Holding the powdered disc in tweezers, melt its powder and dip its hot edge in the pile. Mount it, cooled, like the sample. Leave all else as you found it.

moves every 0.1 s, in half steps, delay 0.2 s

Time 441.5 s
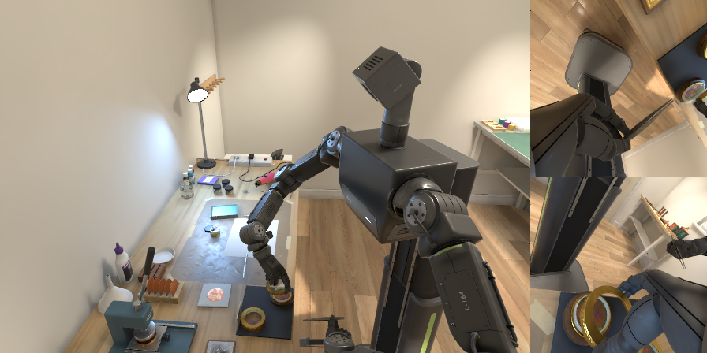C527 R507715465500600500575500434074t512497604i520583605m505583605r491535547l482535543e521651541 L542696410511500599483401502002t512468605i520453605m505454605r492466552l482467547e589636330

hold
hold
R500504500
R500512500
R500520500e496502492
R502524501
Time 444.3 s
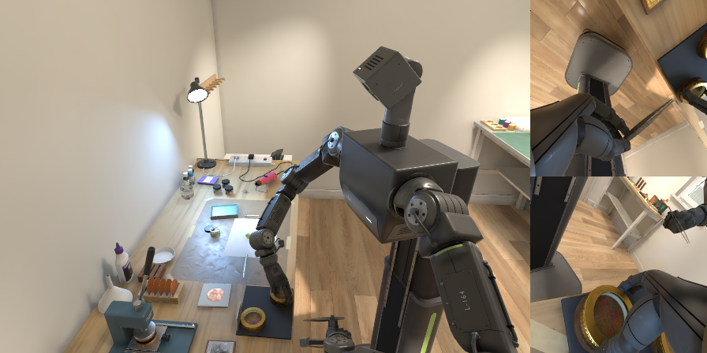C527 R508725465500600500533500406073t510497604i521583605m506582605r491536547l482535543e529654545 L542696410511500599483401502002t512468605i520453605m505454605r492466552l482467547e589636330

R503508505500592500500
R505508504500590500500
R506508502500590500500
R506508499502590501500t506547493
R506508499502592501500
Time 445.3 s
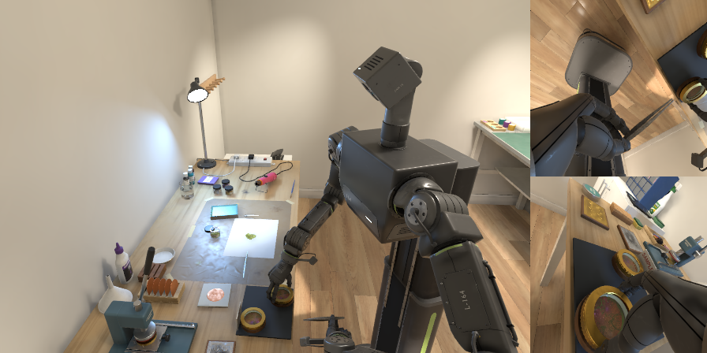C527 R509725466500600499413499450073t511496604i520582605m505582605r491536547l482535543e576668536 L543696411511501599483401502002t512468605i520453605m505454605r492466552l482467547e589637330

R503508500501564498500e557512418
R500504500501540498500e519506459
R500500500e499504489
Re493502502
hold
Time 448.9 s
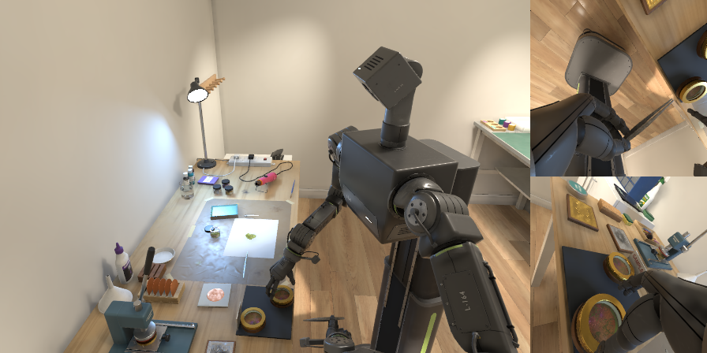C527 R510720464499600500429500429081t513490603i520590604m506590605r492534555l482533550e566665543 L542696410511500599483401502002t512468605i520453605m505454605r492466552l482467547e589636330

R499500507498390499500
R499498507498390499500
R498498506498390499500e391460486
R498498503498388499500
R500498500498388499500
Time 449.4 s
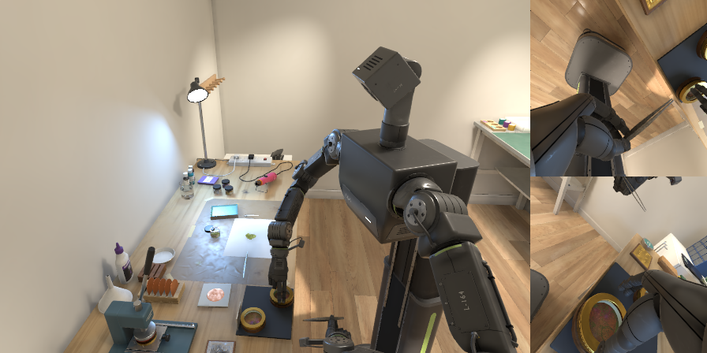C527 R510720465499600501507501400081t513490603i520590604m506590605r492534555l482533550e535651551 L542696410511500599483401502002t512468605i520453605m505454605r492466552l482467547e589636330

R501496498498396499500
R501496498500410497500
R500504500501434498500
R500514500
R500522500500486500500
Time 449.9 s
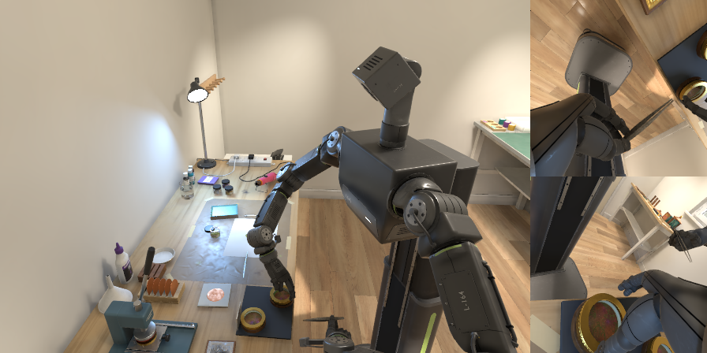C527 R510720465500600500573500431081t513490603i520590604m506590605r492534555l482533550e522652541 L542696410511500599483401502002t512468605i520453605m505454605r492466552l482467547e589636330

R502526501
R503520500
R503512500
R502504501
hold
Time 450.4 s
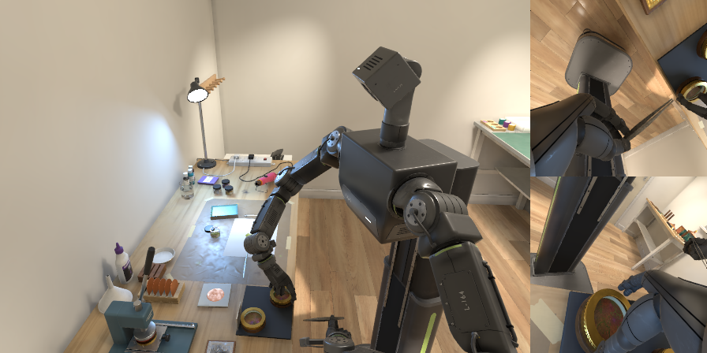C527 R510725465500600500577500436081t513490603i520590604m506590605r492534555l482533550e521653538 L542696410511500599483401502002t512468605i520453605m505454605r492466552l482467547e589636330

hold
R500500500t500502501i500493502m500497501
R498500499t500504501i500490501m500494500
hold
Rt499505501i500499500m500496500
R500502500t499502500m500495500
Rm500495500
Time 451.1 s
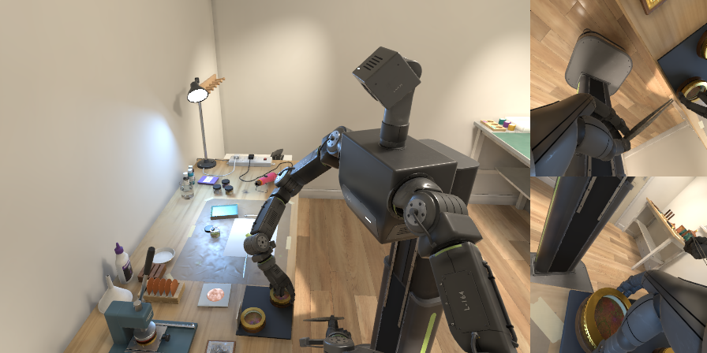C527 R509725465500600500577500436079t513492604i520583605m506584605r492534555l482533550e521654538 L542696410511500599483401502002t512468605i520453605m505454605r492466552l482467547e589636330

R503506500t500509502i500494501m500497500
R502510501500504500500t500527502i499485501m500489500r500500498l500500499
R502508501500518500500t501543499i499478501m499481499l501500498
R500506503500538500500t502548496i498476500m499479498r500500497
R500506503500562500500t504548495i498476500m499478498l501500498
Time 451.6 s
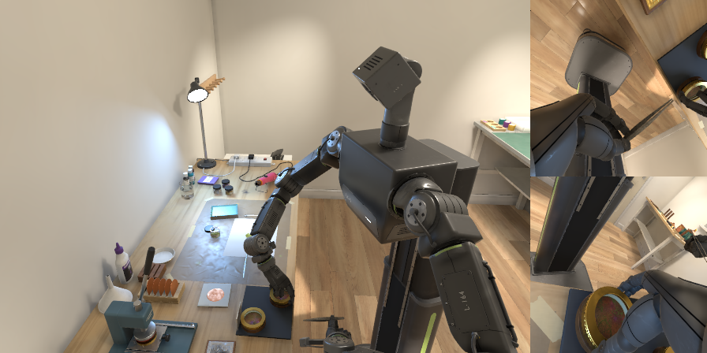C527 R509726464500600500574500433075t512495604i520582605m506582605r492534554l482533549e522654538 L542696410511500599483401502002t512468605i520453605m505454605r492466552l482467547e589636330

R500506503500578500500r500500498l500500498
R502506504500588500500i498475500r500500498l500500498
R503506502500590500500r500500498l500500498
R503506502499590502500
R504506501499590502500r500500498l500501498
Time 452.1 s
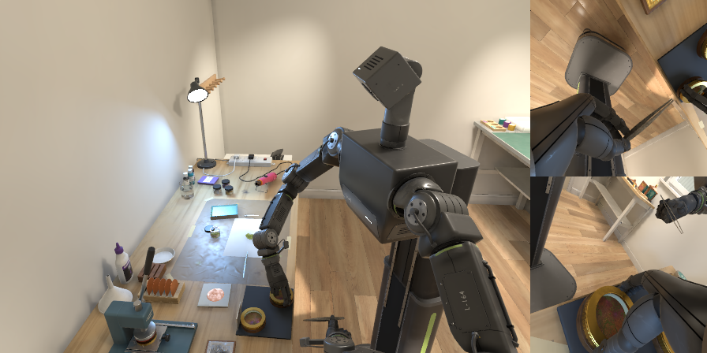C527 R509726465500600500527500404074t512496605i520582605m505582605r492534551l482533546e531653547 L542696410511500599483401502002t512468605i520453605m505454605r492466552l482467547e589636330

R504506501500590500500
R506506499500592500500
R506506499500592500500t505546495r500501498l500501499
R503506500499592502500e641560456
R503506500500592500500
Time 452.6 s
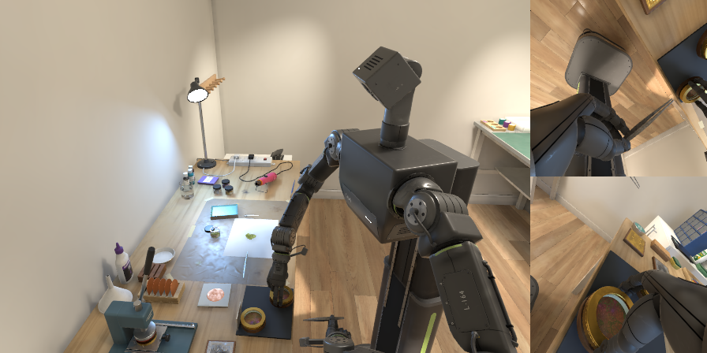C527 R509726465500600500453500412074t510496604i520582605m504582605r492534548l482534544e550659549 L542696411511501599483401502002t512468605i520453605m505454605r492466552l482467547e589637330

R503504500502592501500
R503504500502592501500t507547495r500501499
R503506500502590501500
R503506502502580501500e598520389
R504504501503566500500e556512419
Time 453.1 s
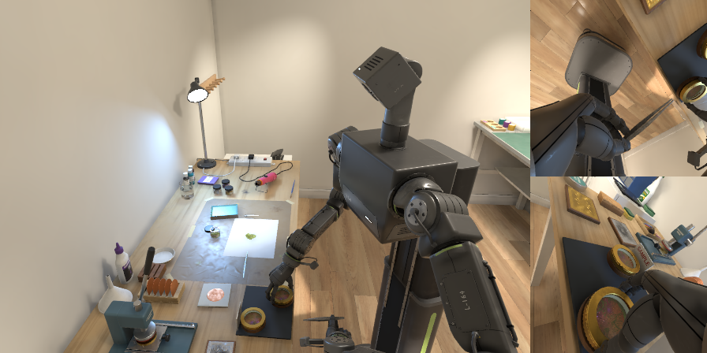C527 R509726465500600499410500456074t511495604i520582605m504582605r492535547l482535543e580670530 L542696411511501599483401502002t512468605i520453605m505454605r492466552l482467547e589637330

R503500500501540498500
R500498500500520500500
R500498500
hold
R502498501
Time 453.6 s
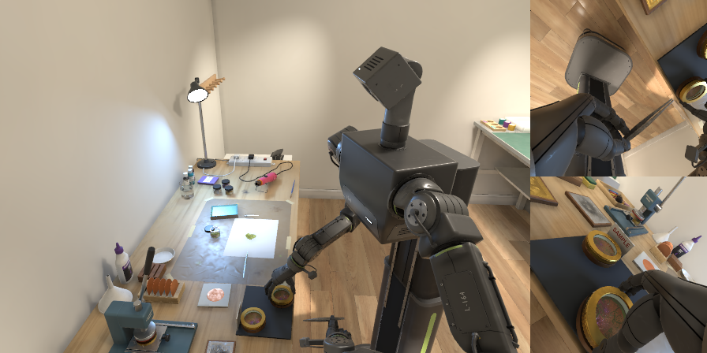C527 R509726464500600500401500485074t513496604i520582605m504582605r492535547l482535543e587672519 L542696410511500599483401502002t512468605i520453605m505454605r492466552l482467547e589637330

hold
hold
hold
Rt502524501i498487501m501488500
Rt499500500i500500501m500500501
R502498501t500499500i500501500m500501500
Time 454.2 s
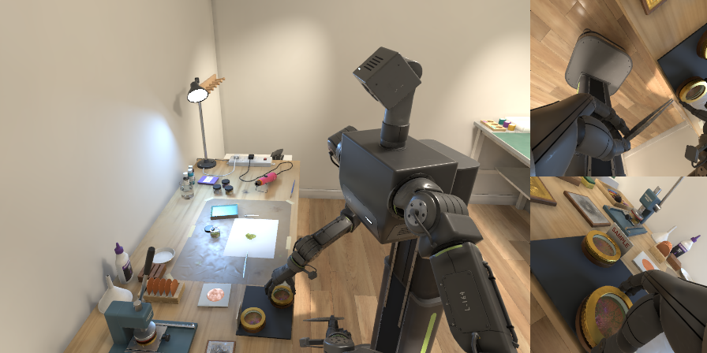C527 R509726464500600500401500485074t514496604i520582605m504582605r492535547l482535543e587672519 L542696410511500599483401502002t512468605i520453605m505454605r492466552l482467547e589637330

Rt500499500i500501500m500501500
R502498501t500499500i500501500m500502500
Rt500499500i500502500m500502500
Rt499497499i500506499m500506500r500500502l500500501
Ri500504499r500499503l500498504
Rm501503500r500498506
Rr500499505l500499502
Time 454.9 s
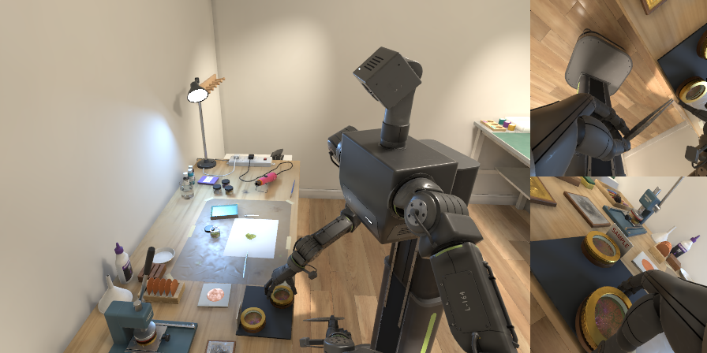C527 R509726464500600500401500485081t513491603i520590604m505589606r492535548l482534544e588672519 L542696410511500599483401502002t512468605i520453605m505454605r492466552l482467547e589637330

Rl500500501
Rr500500502l501500501
Rr500500502
Rl500500501
Rl500500501
Rl500500501
Rl500500502
hold
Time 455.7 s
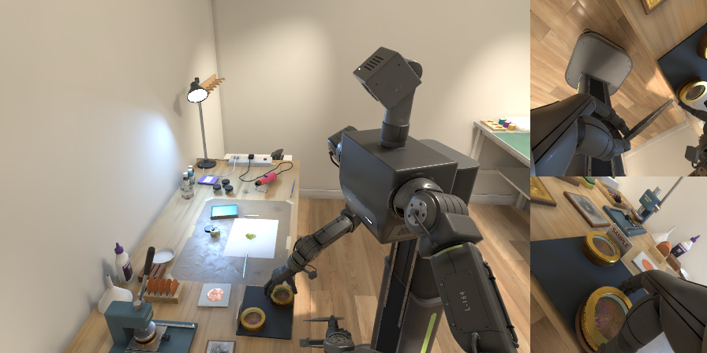C527 R509726464500600500401500485081t513490603i520590604m505590606r492534555l482533549e587672519 L542696410511500599483401502002t512468605i520453605m505454605r492466552l482467547e589637330

Rr500500501
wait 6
R502498501
R502496501
hold
R500490503
R500482503
R502474501500494500500
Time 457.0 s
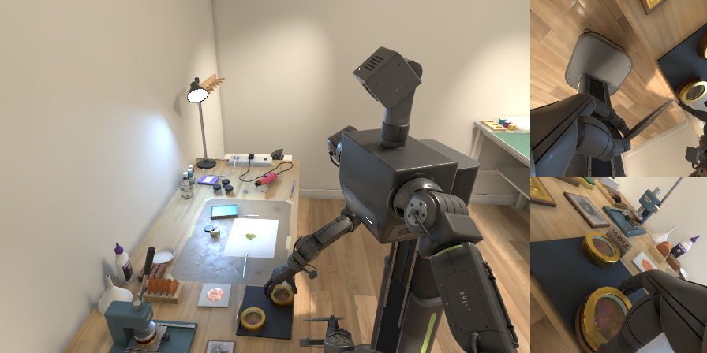C527 R509724464500600500401500485081t513490603i520590604m505590606r492534556l482533550e588672519 L542696410511500599483401502002t512468605i520453605m505454605r492466552l482467547e589637330

R503474500500482500500
R502478501500464500500
R502488501500444500500
R499496502500424500500
R502500501500406500500
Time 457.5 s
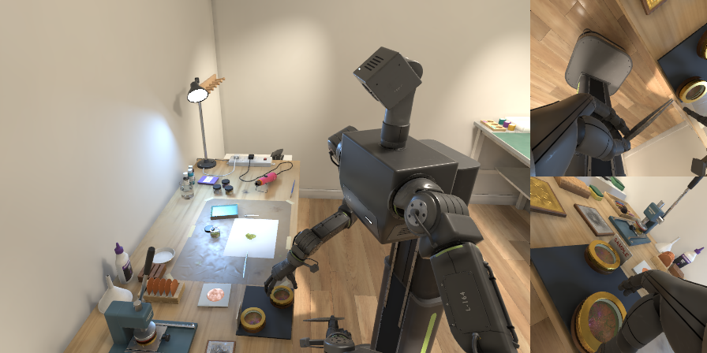C527 R510720464500600500406500466081t513490603i520590604m505590606r492534556l482533550e583671527 L542696410511500599483401502002t512468605i520453605m505454605r492466552l482467547e589637330

R500500503498394499500
R500500503498390499500
R501500506498390499500
R499498507498390499500
R499498507500390497500
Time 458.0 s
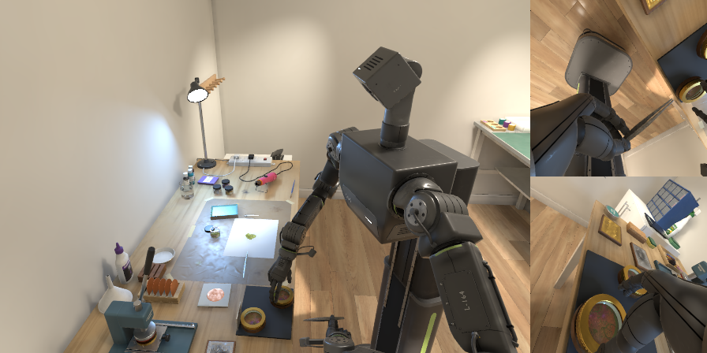C527 R510720464499600501458500409081t513490603i520590604m505590606r492534556l482533550e552660549 L542696411511501599483401502002t512468605i520453605m505454605r492466552l482467547e589637330

R498498506500390497500e389460486
R498498503498388499500
R500498500498388499500
R501496498498394499500
R501496498500410497500
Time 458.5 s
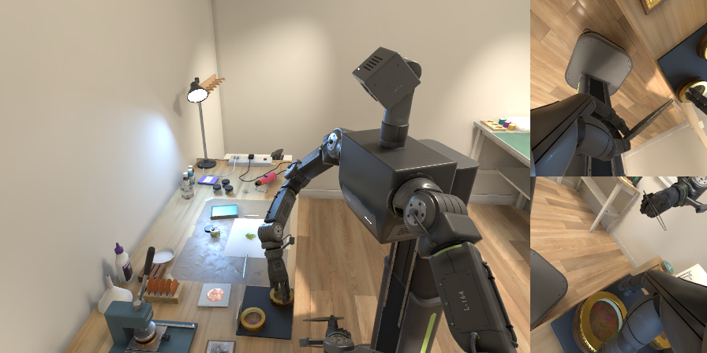C527 R510720465499600500548501412081t513490603i520590604m505590606r492534556l482533550e528651547 L542696411511501599483401502002t512468605i520453605m505454605r492466552l482467547e589637330

R500502500500436497500
R500514500500464500500
R500522500500486500500
R503526500
R503520500
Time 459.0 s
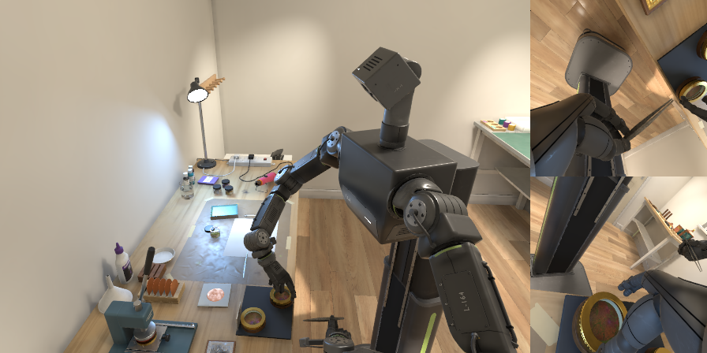C527 R509722465500600500577500436081t513490603i520590604m505590606r492534556l482533550e521653539 L542696410511500599483401502002t512468605i520453605m505454605r492466552l482467547e589636330

R502512501
hold
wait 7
R501500498t500509501i500492501m500496499
R500500497t500510502i500491502m500495500
R500500497t500509501i500492501
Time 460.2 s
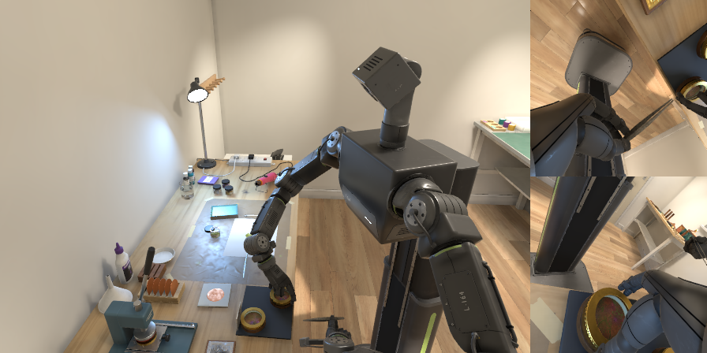C527 R509725464500600500577500436081t513490603i520589604m505589606r492534556l482533550e521654538 L542696410511500599483401502002t512468605i520453605m505454605r492466552l482467547e589636330

Rt500502500i500499500m500495500
R501502498m500495500
R501504498t499504501i500497501m499500500
R501508498t499520502i499489502m500493501r500500499l500500499
R502510501500504500500t500537499i499481502m500485500r500500497l501500498
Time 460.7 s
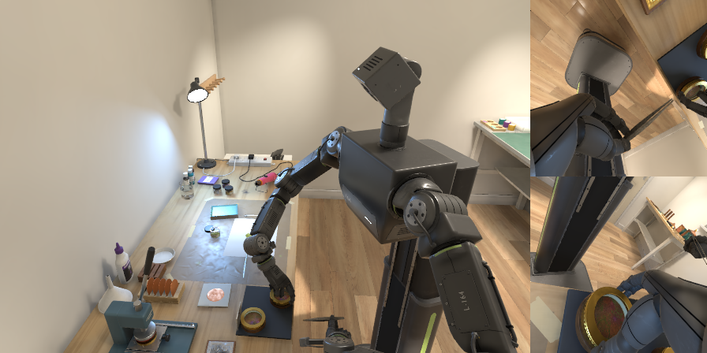C527 R509725464500600500577500436077t514494604i520584605m505584605r492534556l482533550e521654537 L542696410511500599483401502002t512468605i520453605m505454605r492466552l482467547e589636330

R502508501500518500500t502549493i498475501m500478498
R500508503500538500500l501500498
R502506501500562500500r500500498l500500498
R500506503500578500500r500500498
R502506501500588500500r500500498l500500498
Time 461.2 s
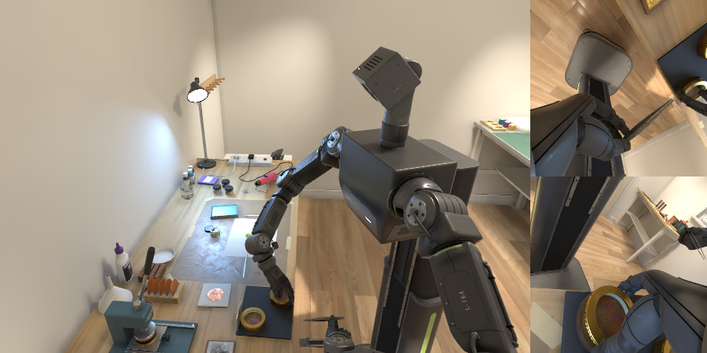C527 R509726464500600500557500418074t513497604i521583605m505583605r492534552l482533547e524654540 L542696411511500599483401502002t512468605i520453605m505454605r492466552l482467547e589637330

R502506501500590500500
R502506501499590502500r499500498l500501498
R503506500499590502500
R503506500499590502500r500500498l500501498
R504506498500592500500
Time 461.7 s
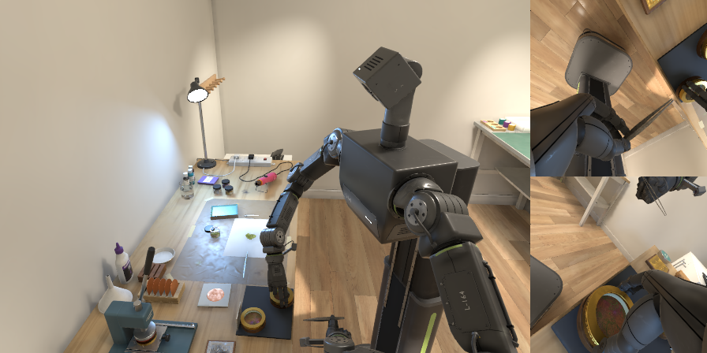C527 R509726464500600500493500400074t513497604i521583605m505583605r491534550l482534545e537655549 L542696411511500599483401502002t512468605i520453605m505454605r492466552l482467547e589637330

R504506498500592500500
R501506498500592500500t504547493r500501499l500501499e641558453
R501506498502592501500
R500506500502592501500
R500506500502592501500t506547493i497476500r500501499
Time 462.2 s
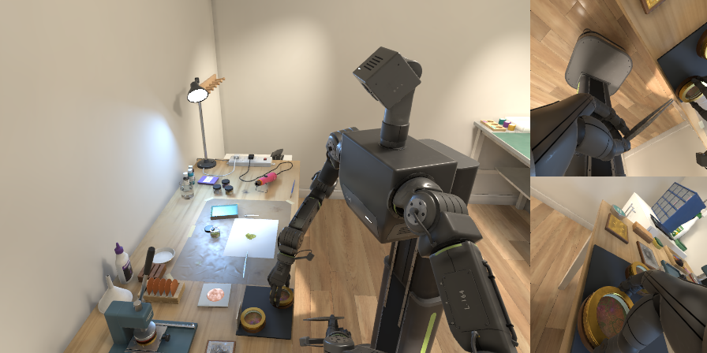C527 R509726464501600499436500423074t511497604i521583605m505583605r492534548l482535543e563665543 L542696411511501599483401503002t512468605i520453605m505454605r492466552l482467547e589636330

R499506502502590501500
R500506503503580500500e595520389
R500506503503566500500e555512421
R499502502502542501500e518506464
R499498502
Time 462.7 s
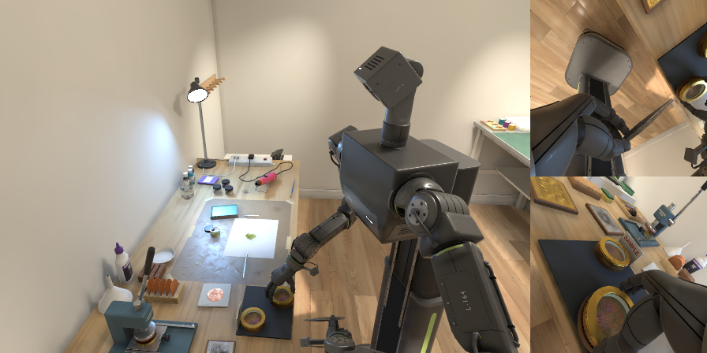C527 R510726464500600499403500476074t513497604i520583605m505583605r492535547l482535543e586672521 L543696410511500599483401502002t512468605i520453605m505454605r492466552l482467547e589637330

Re492502504
R499498502
hold
hold
R499500502500500500500
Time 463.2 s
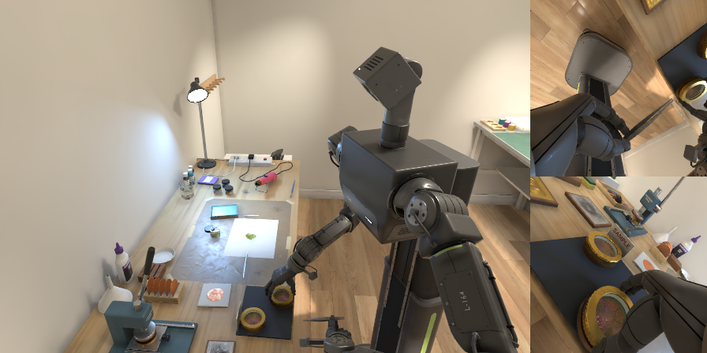C527 R509726464500600500401500485074t514497604i520583605m505583605r492535547l482535543e586672520 L542696410511500599483401502002t512468605i520453605m505454605r492466552l482467547e589637330

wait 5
R500500503
hold
hold
Rt500524500i499487501m501489500
Rt499500500i500499500m500499500
Rt500499500i500501500m500501500
Rt500498500i500501500m500501500
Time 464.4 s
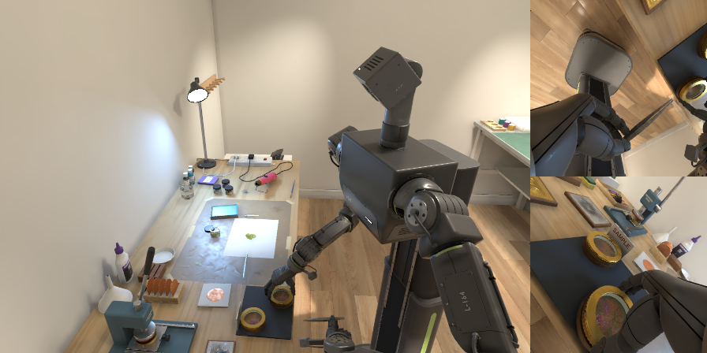C527 R509726464500600500401500485076t514496604i520584604m505584605r492535547l482535543e586672520 L542696410511500599483401502002t512468605i520453605m505454605r492466552l482467547e589637330

R502498501t500499500i500502500m500502500
Rt500499500i500502500m500503500
Rt499496499i499504500m500504500r500499503l500499503
hold
Rr500498504l500498505
Rt499499500m501501500r500499505
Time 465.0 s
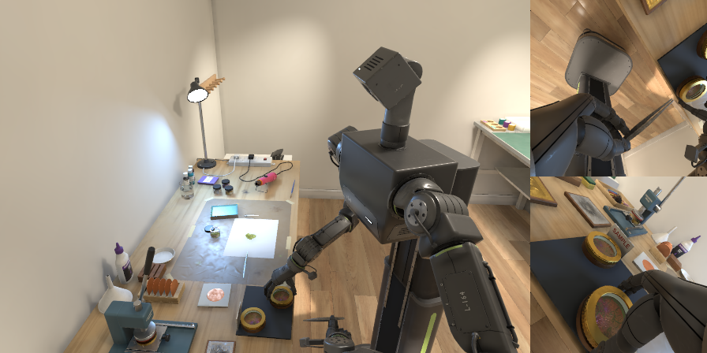C527 R509726464500600500401500485081t514491603i520590604m505589605r492534549l482534545e586672520 L542696410511500599483401502002t512468605i520453605m505454605r492466552l482467547e589637330

Rt499499500l500500502
Rl501500501
Rr500500502l501500502
hold
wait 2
R500498503
